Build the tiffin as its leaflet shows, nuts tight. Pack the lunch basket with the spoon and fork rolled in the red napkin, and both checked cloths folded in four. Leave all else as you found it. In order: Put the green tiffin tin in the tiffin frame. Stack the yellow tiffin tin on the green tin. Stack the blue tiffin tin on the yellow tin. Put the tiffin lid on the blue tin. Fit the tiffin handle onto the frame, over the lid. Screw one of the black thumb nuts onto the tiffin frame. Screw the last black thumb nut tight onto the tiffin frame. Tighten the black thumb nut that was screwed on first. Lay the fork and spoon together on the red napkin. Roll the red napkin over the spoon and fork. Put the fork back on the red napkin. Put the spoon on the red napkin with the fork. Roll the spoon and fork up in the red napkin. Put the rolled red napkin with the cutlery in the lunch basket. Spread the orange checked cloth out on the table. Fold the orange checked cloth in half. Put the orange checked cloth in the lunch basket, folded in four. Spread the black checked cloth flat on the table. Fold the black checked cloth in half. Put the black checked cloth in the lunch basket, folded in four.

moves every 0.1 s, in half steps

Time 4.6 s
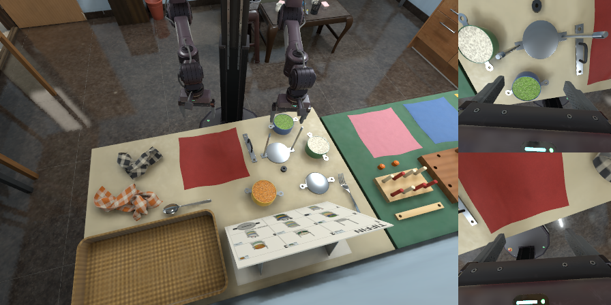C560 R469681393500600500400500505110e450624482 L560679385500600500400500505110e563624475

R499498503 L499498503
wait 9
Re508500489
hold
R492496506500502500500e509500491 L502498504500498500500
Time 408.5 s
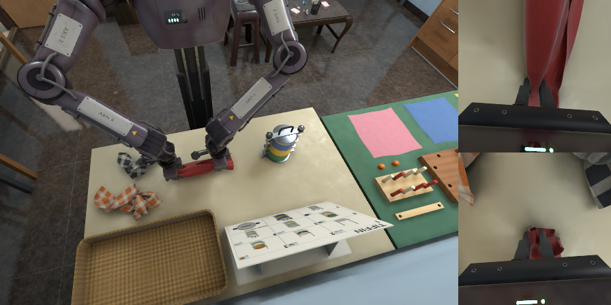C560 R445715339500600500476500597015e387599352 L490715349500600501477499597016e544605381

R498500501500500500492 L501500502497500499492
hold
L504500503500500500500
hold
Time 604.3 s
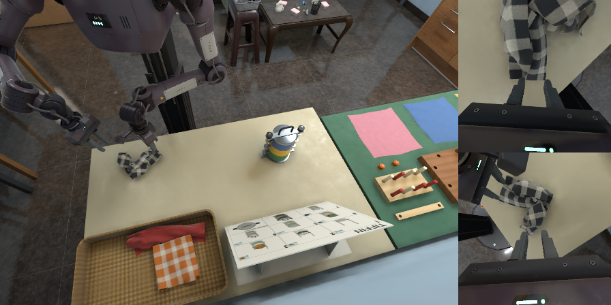C560 R381684357533594490472500404024e304619413 L417705370500600500429500570034e485647424

hold
hold
L500522500500492500500
L500542500500484500500
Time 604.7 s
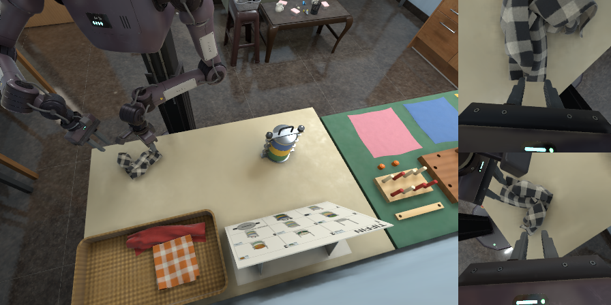C560 R381684357533594490472500404024e304619413 L416707370500600500427500568034e484647425

L501534502
L501518502
L501512502
L503510501
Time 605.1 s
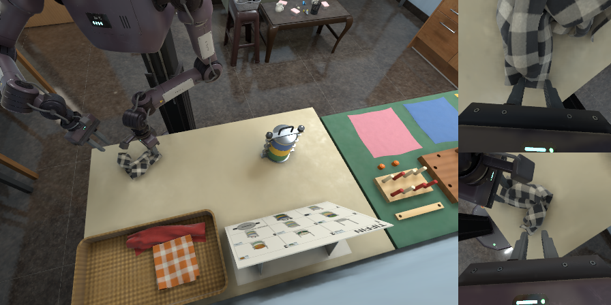C560 R381684357533594490472500404024e304619413 L416713370500600501424500565034e480647428

L503510501
L501508502
L502506504500498500497
L503506501500500500508
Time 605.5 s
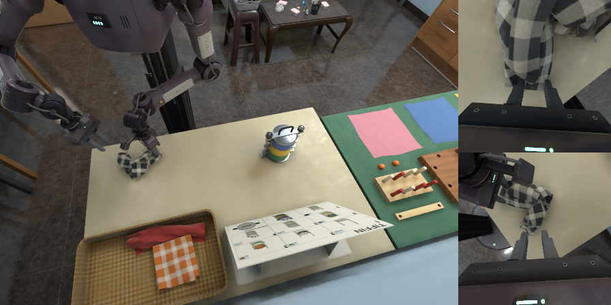C560 R381684357533594490472500404024e304619413 L416714370500600500424500565034e480647428

hold
hold
hold
hold
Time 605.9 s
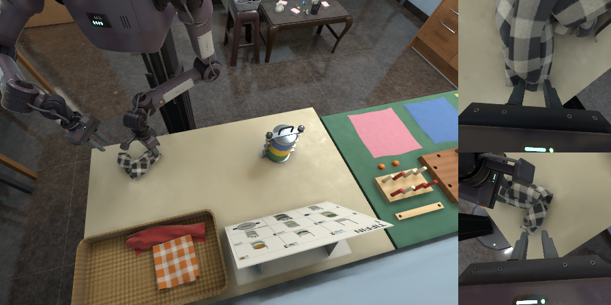C560 R381684357533594490472500404024e304619413 L416714370500600500424500565032e480647428

hold
hold
L502504504501500502495
hold
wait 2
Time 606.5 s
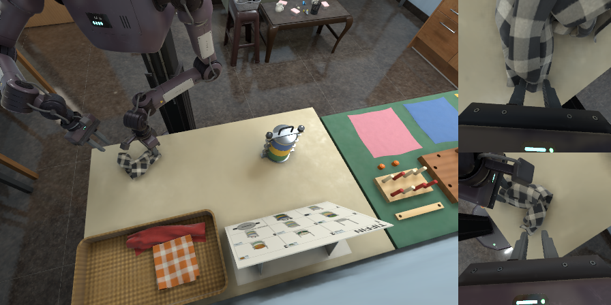C560 R381684357533594490472500404024e304619413 L416714370500600500424500565028e480647428

hold
hold
L502506504500500500495
hold
hold
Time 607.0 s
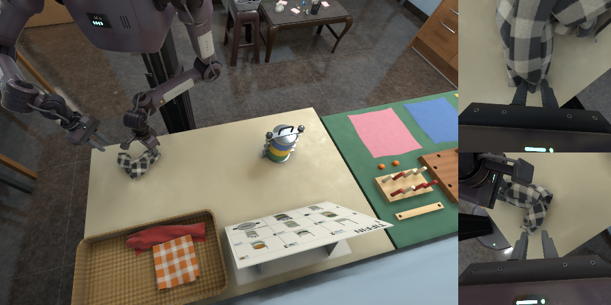C560 R381684357533594490472500404024e304619413 L416714370500600499424501565023e480647428

hold
L502504504503500501496
hold
hold
hold
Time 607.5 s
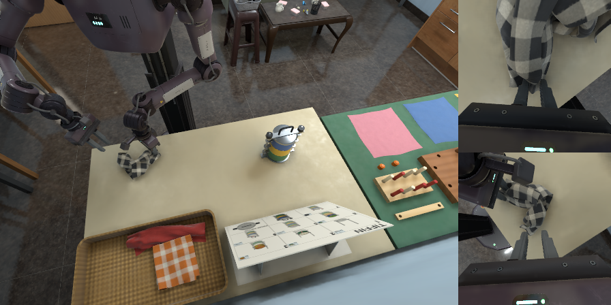C560 R381684357533594490472500404024e304619413 L416714370500600500424500565019e480647428

L502506504500500500494
hold
hold
hold
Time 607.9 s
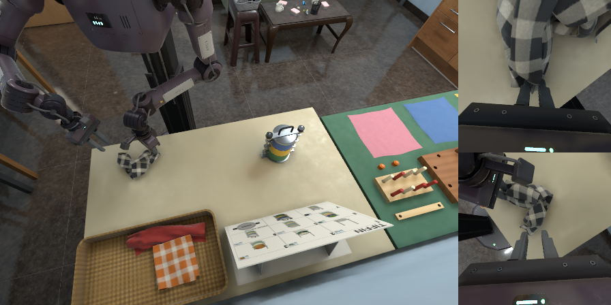C560 R381684357533594490472500404024e304619413 L416714370500600499424501564013e480647428

L502504504503500501493
L502504504503500501493
L502506504500500500504
hold
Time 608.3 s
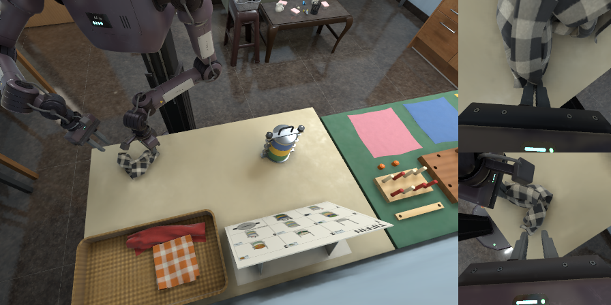C560 R381684357533594490472500404024e304619413 L416714370500600499423501564006e480647428

L502504504500502500495
hold
hold
hold
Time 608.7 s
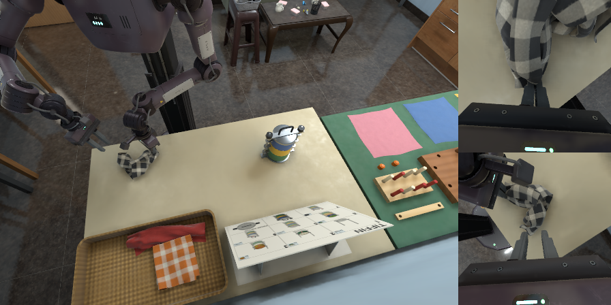C560 R381684357533594490472500404024e304619413 L416714370500600499424501565002e480647428

hold
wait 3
L505492497500508500500
L507478492498518501500
L506470490498522501500
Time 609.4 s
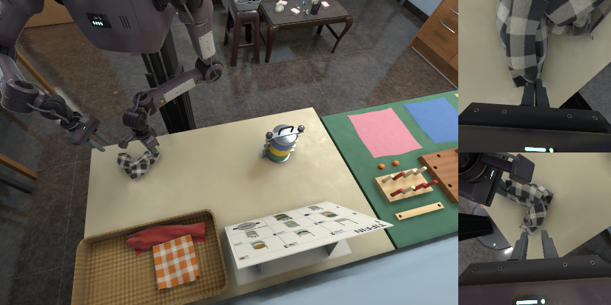C560 R381684357533594490472500404024e304619413 L417711369500600499430501571002e482647427

L507470492498520501500
L506468490497520499500
L505466488496522500500
R501498502499500498500 L508460480493524499500
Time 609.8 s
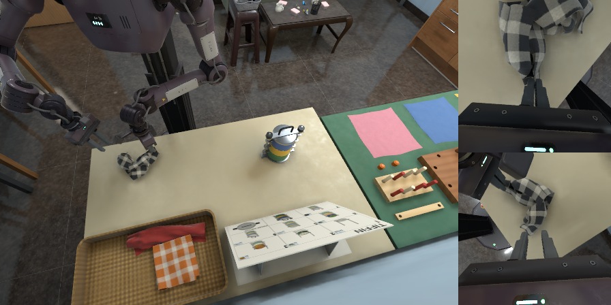C560 R381684357533594490472500404024e304619413 L418704366500600496442503582002e486647424

R502498499498500496500 L510452475490524498500
R504496496496502493500 L511448472487524497500
R507494492494506487500 L511448472487522497500
R509492491492506484500 L511446472487522497500
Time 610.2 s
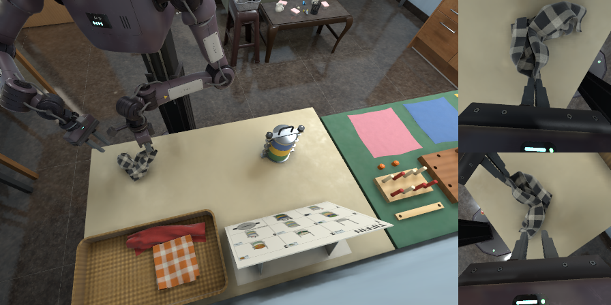C560 R381684356539591486469499405024e302618417 L420693359500599487458512590002e492646417

R506492490492506484500 L511446472487524497500
R506492490493506486500 L511446472487524497500
R506492490493506486500 L511448472487524497500e517492471
R506492490492506484500 L513448471487524497500e515494472
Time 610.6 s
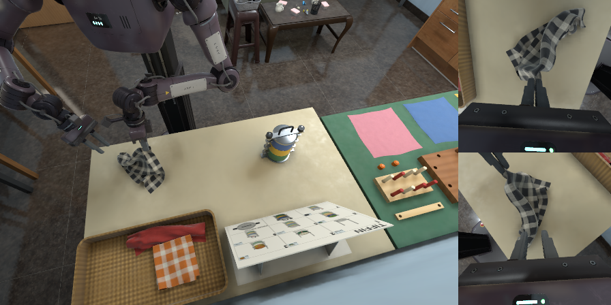C560 R382682353549585480465498406024e299616422 L422681353499597477476522595002e497644411

R506492490490504485500 L511446472487524497500e511494481
R506492490491506487500 L509446473487524497500e506496486
R507492492493506486500 L509446473487522495500e505496487
R506490490492506484500 L506448472487518495500e500496478
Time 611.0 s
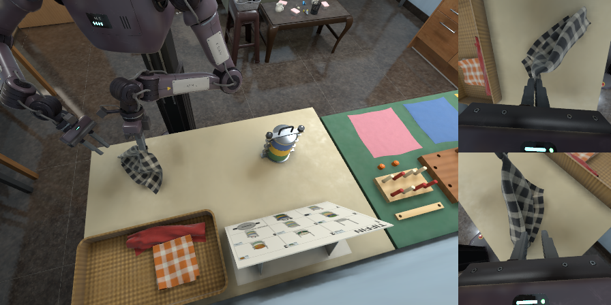C560 R384680351557577472461496408024e298614427 L424669346497595468493532595002e499643407

R504490489492506484500 L501448470488514495500
R505492491493504486500 L497448472490512494500
R506492490493506486500 L496448473488512495500
R506492490493506486500 L498448474488514495500
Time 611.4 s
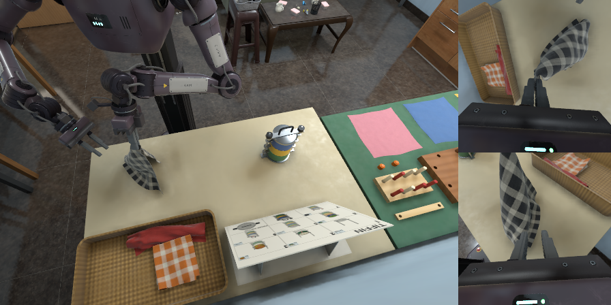C560 R385679348564568466456496410024e297613431 L423657340498592461504539592002e498642400

R505490491491506487500 L498448474490514494500
R505490491490506485500 L498448474488512495500
R506490490492506484500 L497446472488512495500
R506490490493506486500 L497446472488512495500
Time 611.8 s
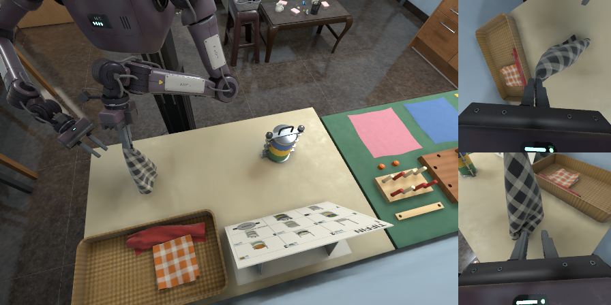C560 R385677345570558459452496412024e297613434 L422646333498589454515546587002e495641393

R505490491493504486500 L498448474490512494500
R505492491493504486500 L498446474488512495500
R506490490493506486500 L498446474488512495500
R505490493492506484500 L497446472488514495500e480490469
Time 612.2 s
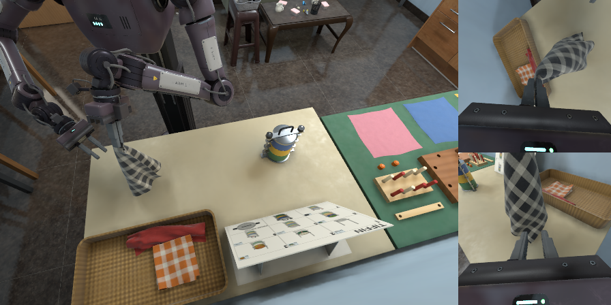C560 R386675343575548453448497414024e298614436 L421634327497585447526552581002e491640387

R505490491492506484500 L497448472488514495500
R505490491493506486500 L498448474488512495500
R505490491491506487500 L498446474490512494500
R505490491491506487500 L498446474490512494500
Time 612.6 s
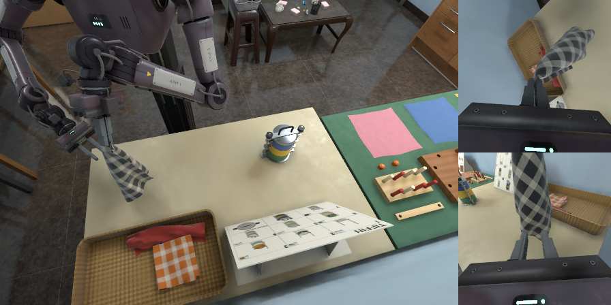C560 R387673341577536447444498417024e299617439 L420622320495580441536557574002e486637381

R505490491492506484500 L497448475488512495500
R505490491492506484500 L498448474488512495500
R505490491494504487500 L499450476488512495500
R504492496496502493500 L500468487
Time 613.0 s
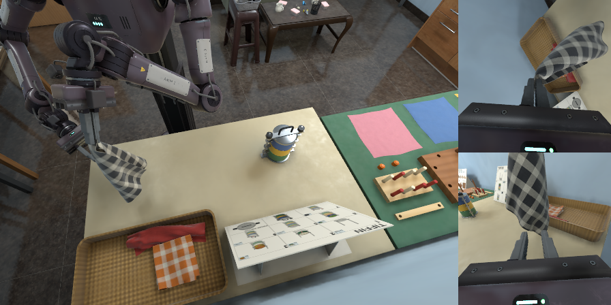C560 R387671338578525443441500419024e302620440 L419612315493576435545561566002e481635376

L501488497497502499500
hold
hold
hold
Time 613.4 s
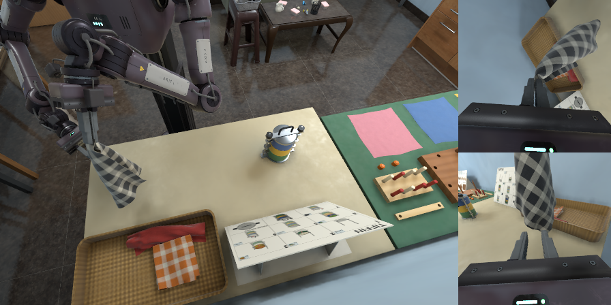C560 R387671338578524443441500419024e302620440 L419611314493575435545561565002e480635375

R501500502
L504500503
hold
hold
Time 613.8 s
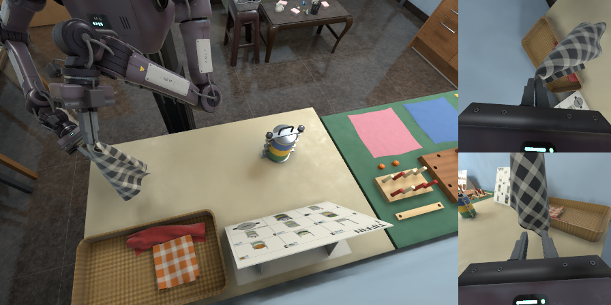C560 R387671338578524443441500419024e302620440 L419611315493575435545561566002e481635375

hold
hold
hold
hold
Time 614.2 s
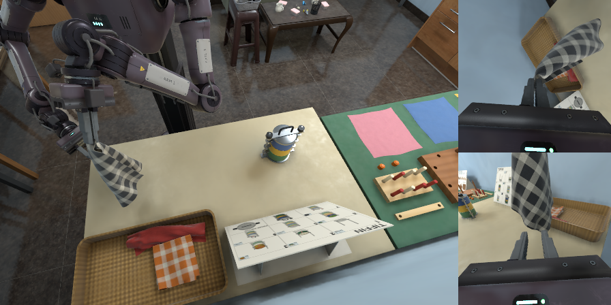C560 R387671338578524443441500419024e302620440 L419611315493575435545561566002e481635375

hold
hold
hold
hold
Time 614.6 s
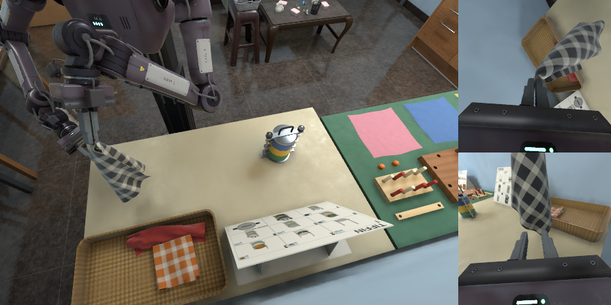C560 R387671338578524443441500419024e302620440 L419611315493575435545561566002e481635375

hold
hold
hold
hold
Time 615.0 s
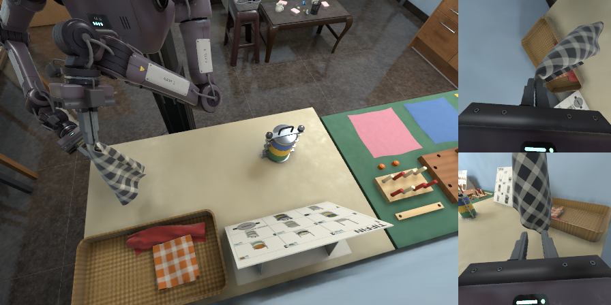C560 R387671338578524443441500419024e302620440 L419611315493575435545561566002e481635375

hold
hold
hold
hold
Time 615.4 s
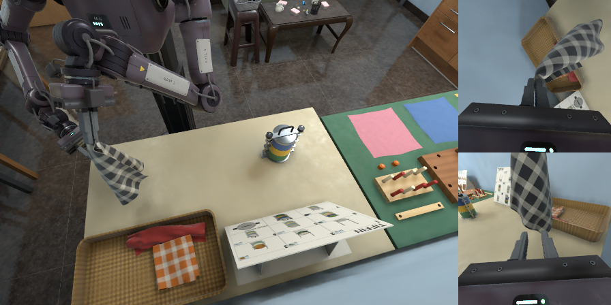C560 R387671338578524443441500419024e302620440 L419611315493575435545561566002e481635375

hold
hold
hold
hold
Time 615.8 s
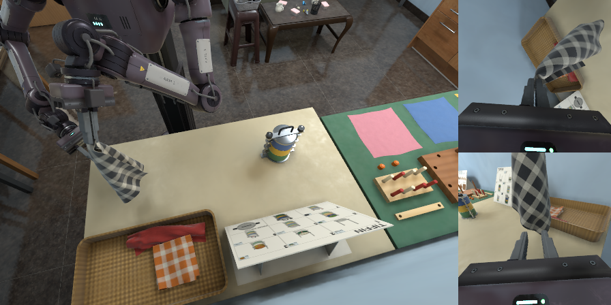C560 R387671338578524443441500419024e302620440 L419611315493575435545561566002e481635375

hold
hold
hold
hold
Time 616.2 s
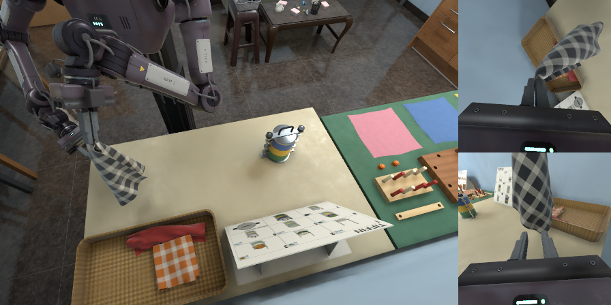C560 R387671338578524443441500419024e302620440 L419611315493575435545561566002e481635375

hold
hold
hold
hold
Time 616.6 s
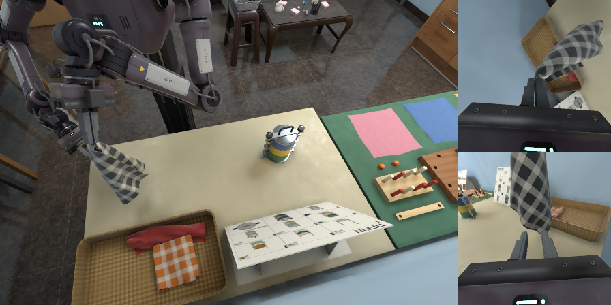C560 R387671338578524443441500419024e302620440 L419611315493575435545561566002e481635375

hold
hold
hold
hold
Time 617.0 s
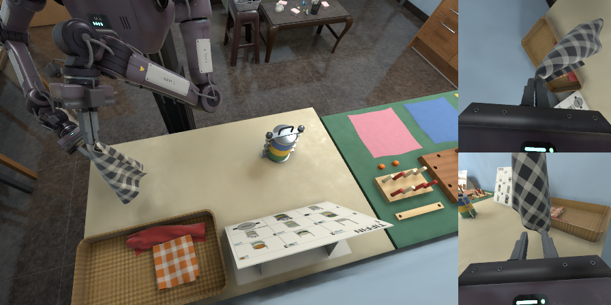C560 R387671338578524443441500419024e302620440 L419611315493575435545561566002e481635375

hold
hold
hold
hold
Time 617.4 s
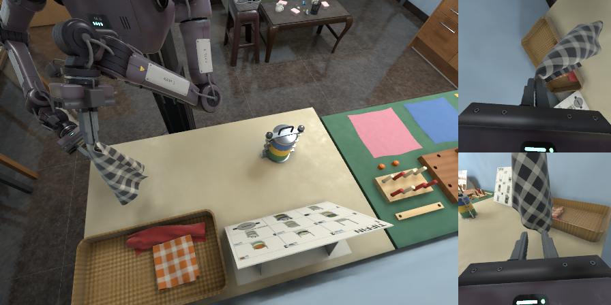C560 R387671338578524443441500419024e302620440 L419611315493575435545561566002e481635375

hold
hold
hold
hold
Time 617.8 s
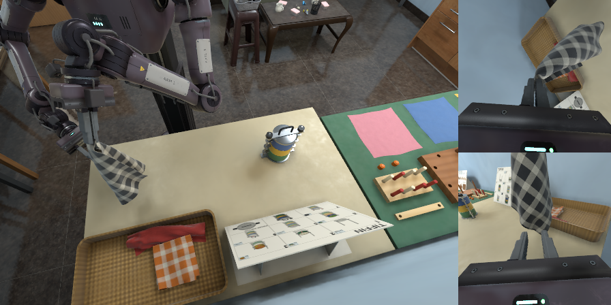C560 R387671338578524443441500419024e302620440 L419611315493575435545561566002e481635375

hold
hold
hold
hold
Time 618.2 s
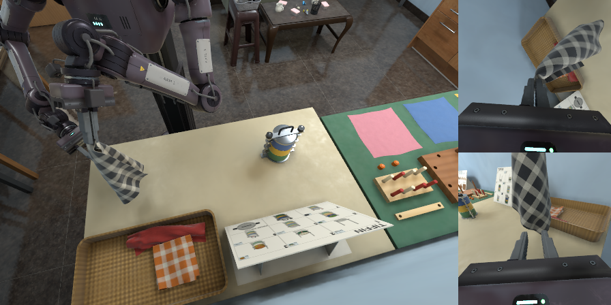C560 R387671338578524443441500419024e302620440 L419611315493575435545561566002e481635375

hold
hold
hold
hold
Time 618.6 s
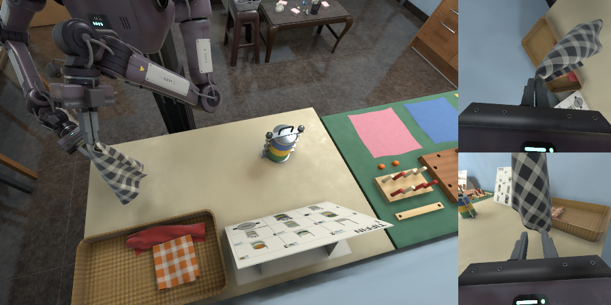C560 R387671338578524443441500419024e302620440 L419611315493575435545561566002e481635375

hold
hold
L503498501498502501500
L503498496491510500500
L502498490481516498500
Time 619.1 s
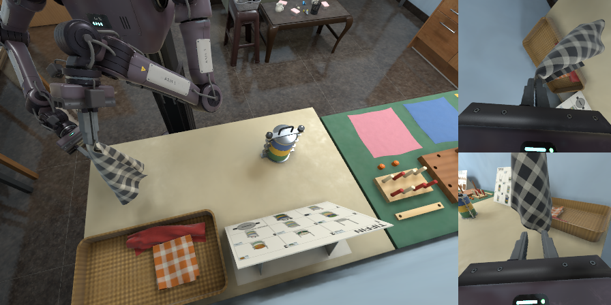C560 R387671338578524443441500419024e302620440 L419611314491574433547562562002e481636376

L501498488475518499500
L501498488475520499500
L500498491478520500500
L499498489478520500500
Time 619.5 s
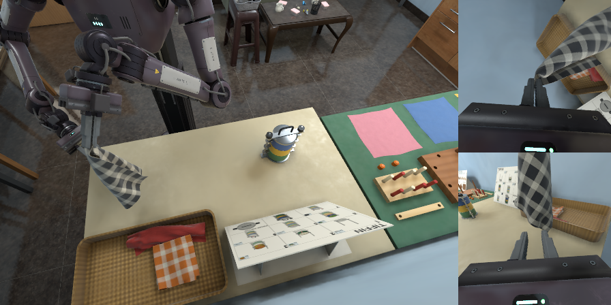C560 R387671338578524443441500419024e302620440 L419611311481561423555571543002e489638383

L499496489475520499500
L500498491475518499500
L500498491478518500500
L499498489478520500500
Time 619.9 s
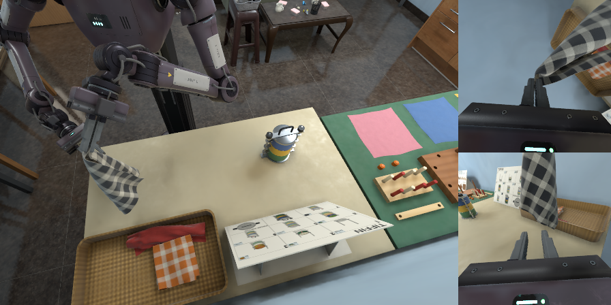C560 R387671338578524443441500419024e302620440 L418611308470547417561576521002e495641393

L499496489475520499500
R501498502 L499496494477518498500e491516554
L501498497487510500500
hold
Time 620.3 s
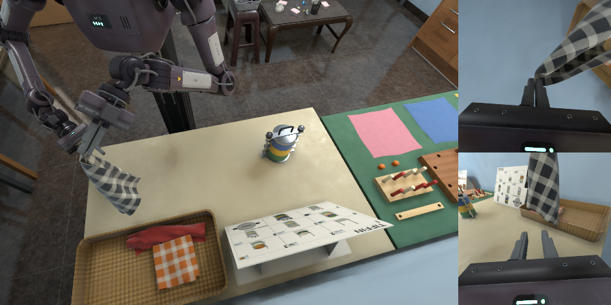C560 R387671338578524443441500419024e302620440 L418611306460535415563578502003e493644404

hold
hold
hold
hold
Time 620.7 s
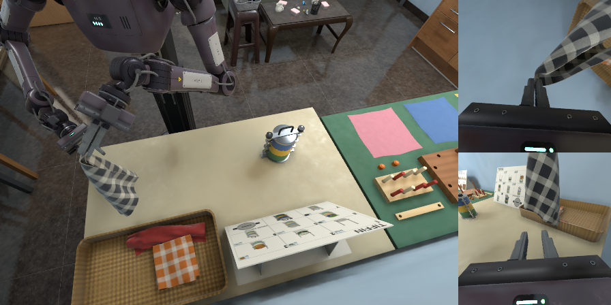C560 R387671338578524443441500419024e302620440 L418611306460535415563578502003e493644403

hold
hold
Le506496495
Le533484477
